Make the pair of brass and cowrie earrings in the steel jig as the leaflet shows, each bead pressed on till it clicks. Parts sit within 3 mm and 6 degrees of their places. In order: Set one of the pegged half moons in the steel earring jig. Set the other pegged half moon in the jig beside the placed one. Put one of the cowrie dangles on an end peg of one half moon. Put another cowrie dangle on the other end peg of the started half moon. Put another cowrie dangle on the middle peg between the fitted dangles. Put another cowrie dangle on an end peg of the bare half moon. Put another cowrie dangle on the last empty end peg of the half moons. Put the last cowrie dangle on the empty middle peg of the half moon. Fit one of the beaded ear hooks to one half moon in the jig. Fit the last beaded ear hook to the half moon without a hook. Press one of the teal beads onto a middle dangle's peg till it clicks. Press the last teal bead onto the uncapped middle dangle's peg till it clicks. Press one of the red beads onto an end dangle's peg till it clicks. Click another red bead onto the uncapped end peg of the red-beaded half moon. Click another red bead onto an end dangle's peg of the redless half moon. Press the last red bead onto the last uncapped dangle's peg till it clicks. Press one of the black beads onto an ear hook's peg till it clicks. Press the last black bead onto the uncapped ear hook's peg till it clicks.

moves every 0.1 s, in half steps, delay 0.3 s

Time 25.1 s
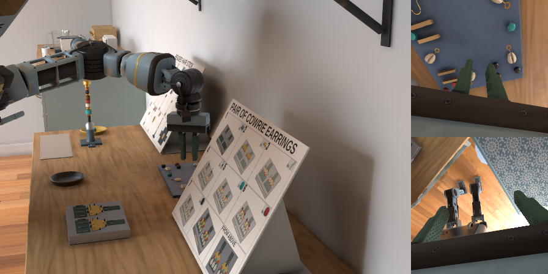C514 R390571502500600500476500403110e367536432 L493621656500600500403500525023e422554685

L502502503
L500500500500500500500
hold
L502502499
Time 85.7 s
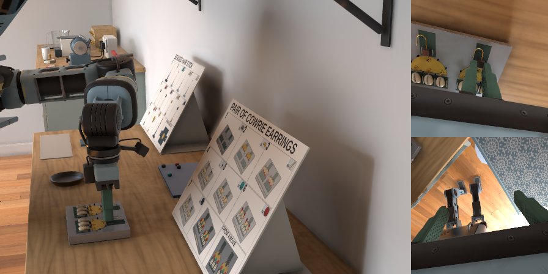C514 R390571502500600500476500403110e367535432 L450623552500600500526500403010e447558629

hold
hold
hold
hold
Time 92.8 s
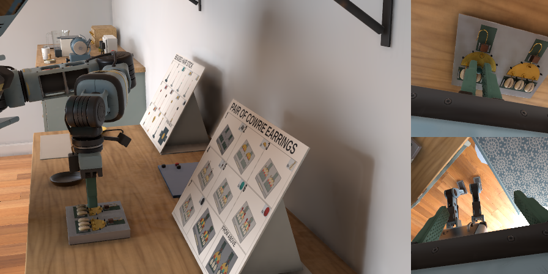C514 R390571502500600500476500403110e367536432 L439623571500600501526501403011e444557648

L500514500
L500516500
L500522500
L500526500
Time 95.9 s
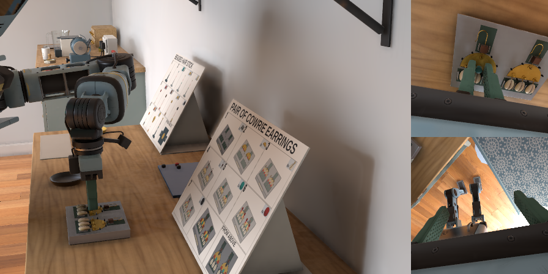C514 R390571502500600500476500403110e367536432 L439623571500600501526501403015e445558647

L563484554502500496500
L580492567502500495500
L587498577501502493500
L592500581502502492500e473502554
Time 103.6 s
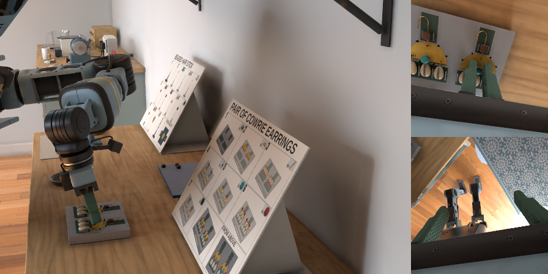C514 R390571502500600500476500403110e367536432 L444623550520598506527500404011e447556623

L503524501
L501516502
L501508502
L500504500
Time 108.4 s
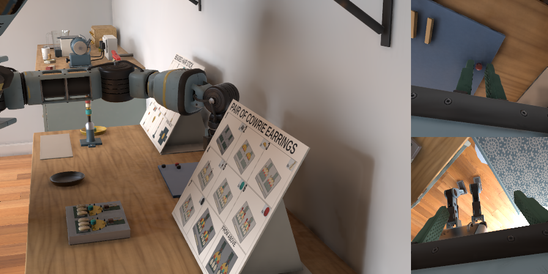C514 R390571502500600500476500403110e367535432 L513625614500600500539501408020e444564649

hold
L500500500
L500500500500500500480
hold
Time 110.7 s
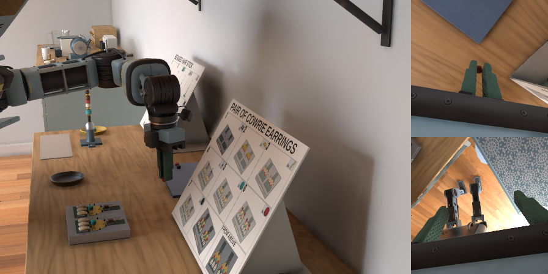C514 R390571502500600500476500403110e367536432 L476616596501600500562500422011e438557664

L402512452498480501500
L415516459501482502500
L429518464501484502500
L451516475498488501500
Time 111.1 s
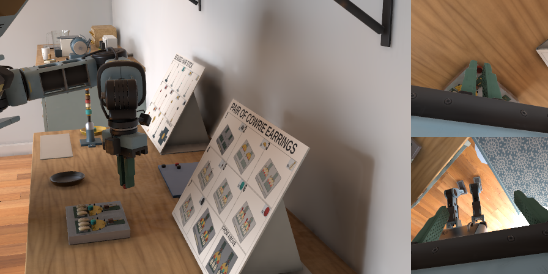C514 R390571502499600500476500403110e367536432 L454617585501600501574500433011e439555661

L472510486498494501500
L487504494
hold
hold
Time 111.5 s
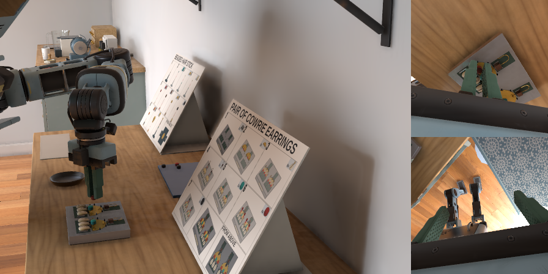C514 R390571502500600500476500403110e367536432 L438620578500600501581500442011e442556655

hold
L501506502
L503510501
L502508499
L502506499
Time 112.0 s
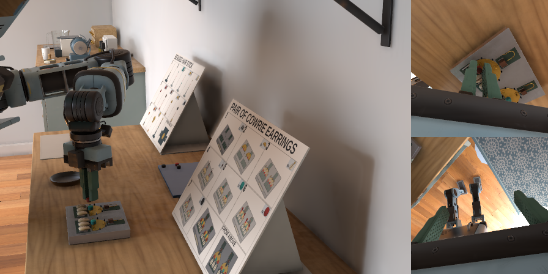C514 R390571502500600500476500403110e367536432 L436621577500600501582501442011e442556654

L500506500
L500506500
L500510500
L500514500
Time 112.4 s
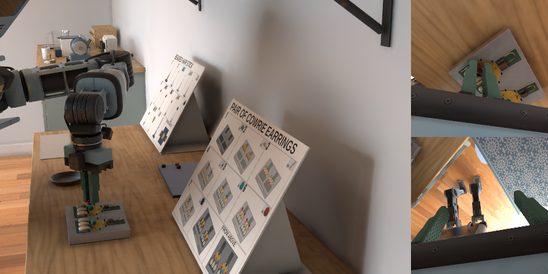C514 R390571502500600500476500403110e367536432 L437623577500600501582501442011e442557654

L500518500
L500524500
L500528500
L500528500
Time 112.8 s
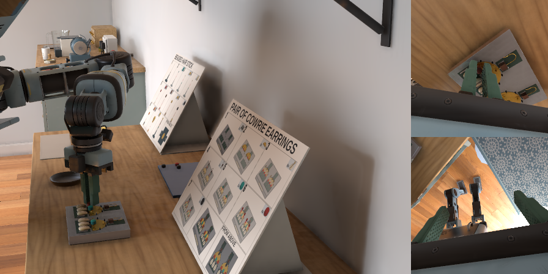C514 R390571502500600500476500403110e367536432 L437624577500600500582500442011e443558654

hold
L501524502
L501516502
L501506502
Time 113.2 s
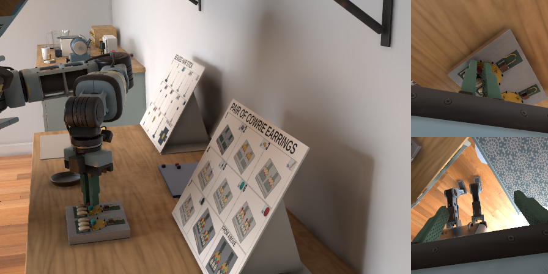C514 R390571502500600500476500403110e367536432 L437624577500600500582500442011e443558654

L501502502
L500500500
hold
hold
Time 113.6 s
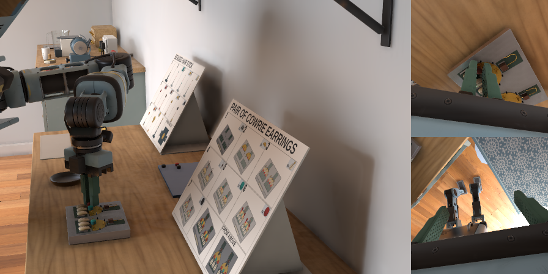C514 R390571502500600500475500403110e367536432 L437624577500600500582500442011e443558654

L501500502
L501498502
hold
hold
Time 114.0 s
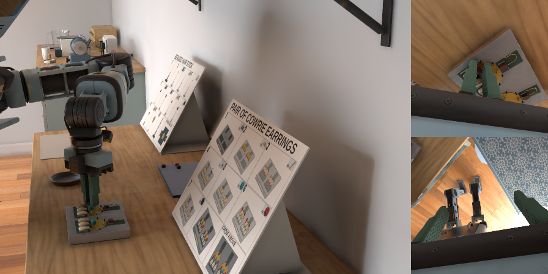C514 R390571502500600500476500403110e367536432 L437624577500600500582500442011e443558654

L500500500
hold
hold
hold
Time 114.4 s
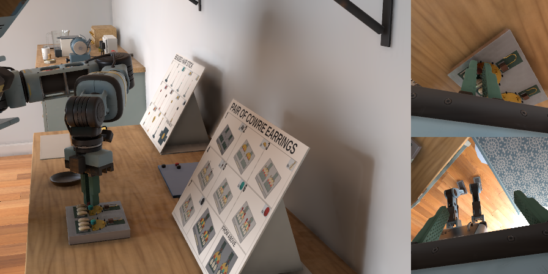C514 R390571502500600500476500403110e367536432 L437624577500600501582501442011e443558654

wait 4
L500498500
hold
hold
hold
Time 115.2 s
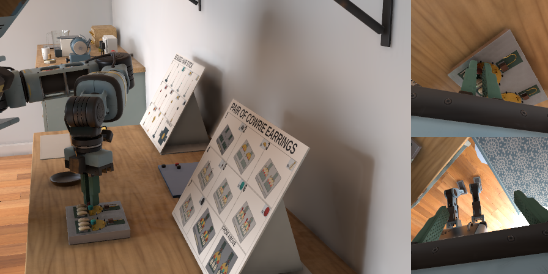C514 R390571502500600500476500403110e367536432 L437624577500600501582501442011e443558654

hold
L500502500
L500504500500500500510
L500504500500500500505
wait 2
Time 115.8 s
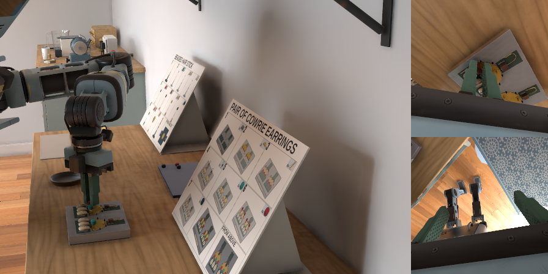C514 R390571502500600500476500403110e367536432 L437624577500600501582500442011e443558654

hold
hold
L500494500e499490498
L501486502
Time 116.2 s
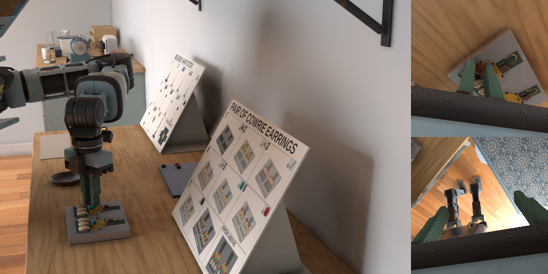C514 R390571502500600500476500403110e367536432 L437624577500600501582501442016e443558654

L507478512
L513474527500500500504
L527476551
L539482577
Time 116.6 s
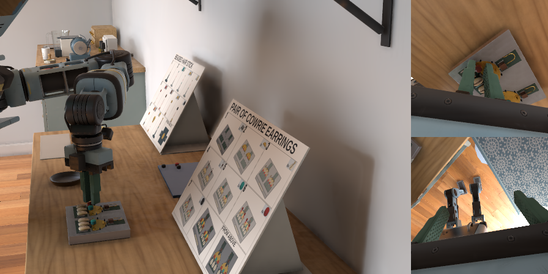C514 R390571502500600500476500403110e367536432 L437622577500600501582501442016e442557654

L550492596500502500500e453504587
L557498608e442506588
L560500613e438512581
L560500613e441514570
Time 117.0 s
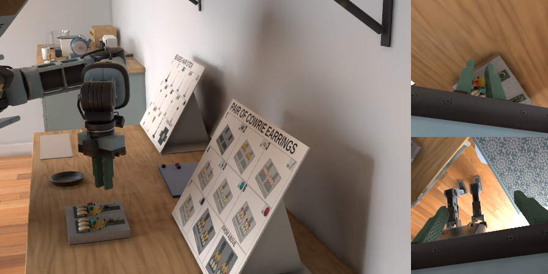C514 R390571502500600500476500403110e367536432 L444617591500600500582500442020e437556665

L559500612500502500500e445514557
L559500612e451512547
L560500613e457510538
L559502612502502499500e466508529
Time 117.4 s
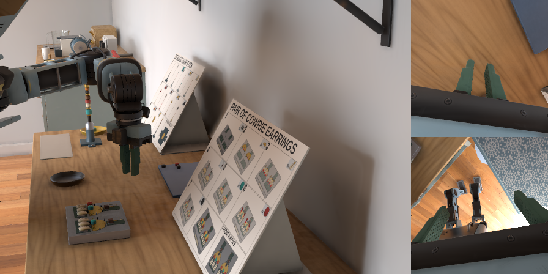C514 R390571502500600500476500403110e367536432 L457617616499600500581500442020e424558684

L559508612e474506519
L559516609
L553522597
L543526579
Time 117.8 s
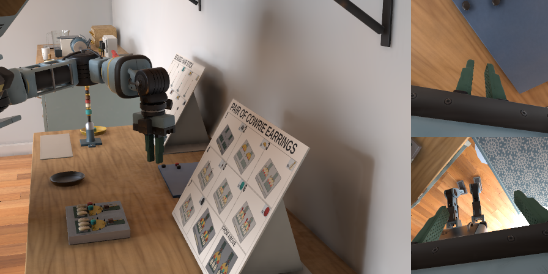C514 R390571502500600500476500403110e367536432 L471618641499600500580500440020e414561693

L531522554502502499500
L518514531
L508506514
L502502503500500500500
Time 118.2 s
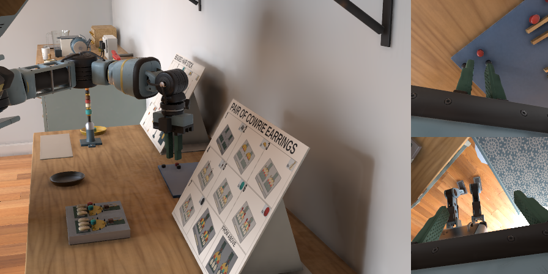C514 R390571502500600500476500403110e367536432 L481623661499600500580501440020e411563694

hold
hold
L502508499
L503514501
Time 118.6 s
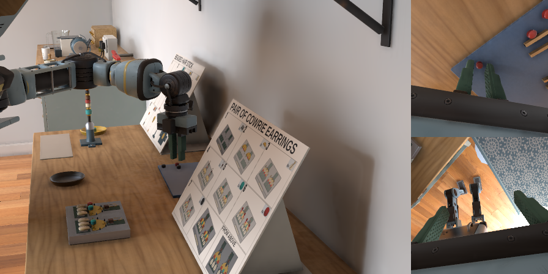C514 R390571502500600500476500403110e367536432 L483624664499600500580501440020e411563694

L503516501
L502514499
hold
L500504500
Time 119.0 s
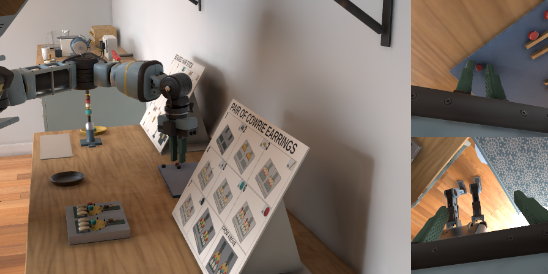C514 R390571502500600500476500403110e367536432 L483626664499600500580501440020e412564694

L500502500500498500480
hold
hold
hold
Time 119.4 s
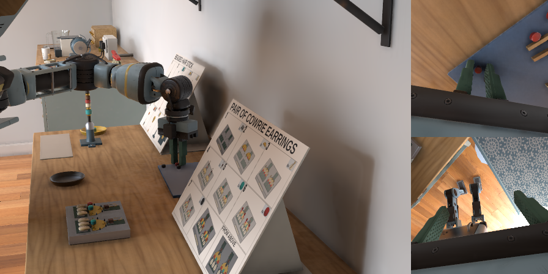C514 R390571502500600500476500403110e367536432 L483628664499600500580501440020e412564694

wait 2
L500492500
L499482498500502500500
L493466488500506500500
L487456473500510500500
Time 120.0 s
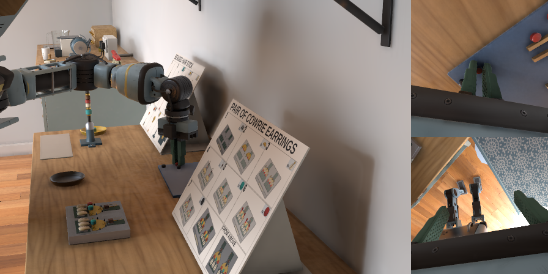C514 R390571502500600500476500403110e367536432 L483628664499600500580501440011e412564694

L478458448500520500500
L468468424500530500500
L459482404500538500500e515488489
L454494390500542500500e525486483
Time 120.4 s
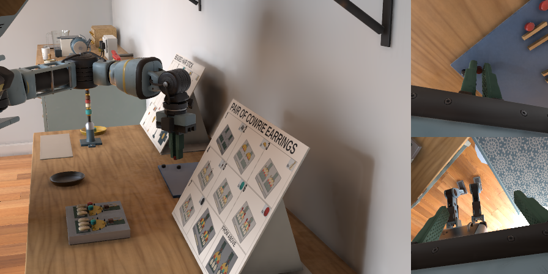C514 R390571502500600500476500403110e367536432 L482621661500600500578500437011e412563694

L452500387500544500500e532488475
L450502388499546503500e538492469
L452500387498546501500e545490461
L452500387498544501500e549490452
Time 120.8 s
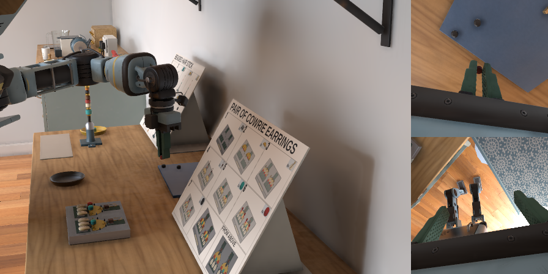C514 R390571502500600500476500403110e367535432 L473616641500600501558501418011e415560692

L452500387498544501500e552490443
L452500387500544500500e556488436
L452500387500544500500e555490423
L452500387498544501500e554490417
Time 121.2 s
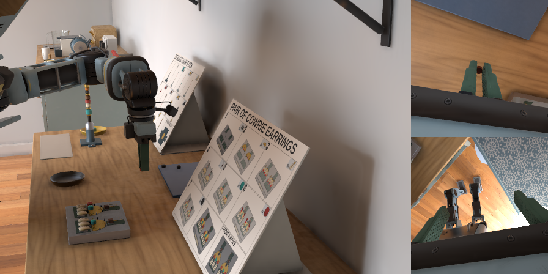C514 R390571502500600500476500403110e367536432 L462616616500600501526501403011e424558683

L453506389498544501500
L454512390500544500500
L459516404500538500500
L466518420498530501500
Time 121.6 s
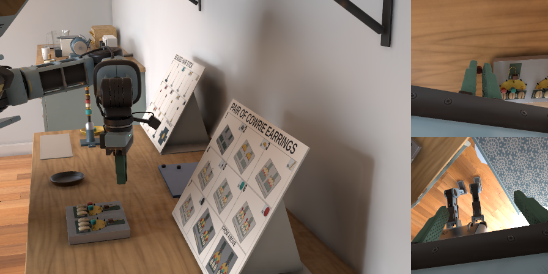C514 R390571502499600500476500403110e367536432 L451617590500600501492501400011e436556666

L477516447498520501500e514502448
L487510468500514500500
L494504485
hold
